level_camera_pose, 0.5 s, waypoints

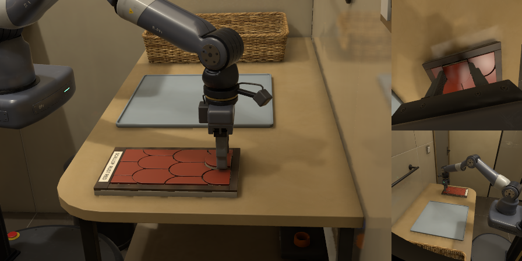R 30 517 992, -1 100 1, -11 1 -99, 55. Base. Camera 1355, -2 42 91, 100 5 0
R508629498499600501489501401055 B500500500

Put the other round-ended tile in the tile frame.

R508630498500600501489501401045
